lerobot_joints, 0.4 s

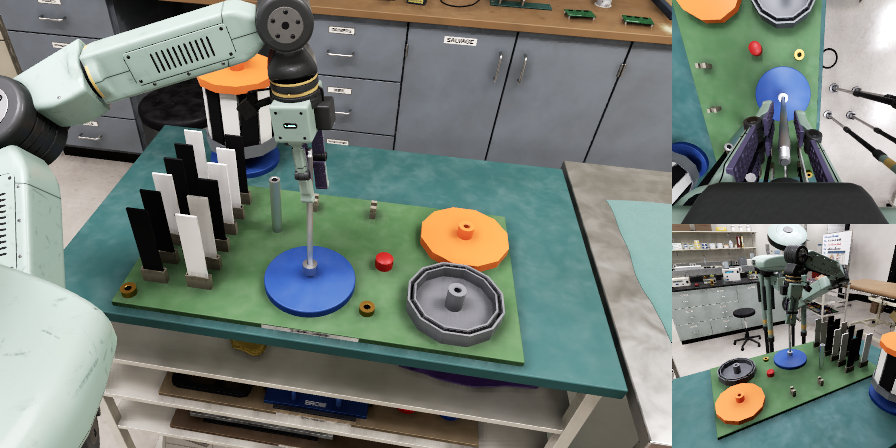R joints -39 120 68 95 54 99 -162, 645 -170 226, 0 -13 -99, -100 -7 1, 26. Torso joints 602. Base. Camera 43 -368 693, 73 19 -65, 27 -96 3
{"j1.pos": -38.5, "j2.pos": 120.1, "j3.pos": 68.4, "j4.pos": 94.7, "j5.pos": 53.7, "j6.pos": 99.1, "j7.pos": -161.5, "grip.pos": 21, "t1.pos": 602.0, "forward.pos": 0.0, "left.pos": 0.0, "turn_left.pos": 0.0}

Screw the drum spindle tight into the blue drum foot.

{"j1.pos": -34.5, "j2.pos": 124.0, "j3.pos": 72.5, "j4.pos": 92.0, "j5.pos": 54.1, "j6.pos": 103.5, "j7.pos": -162.6, "grip.pos": 21, "t1.pos": 601.9, "forward.pos": 0.0, "left.pos": 0.0, "turn_left.pos": 0.0}
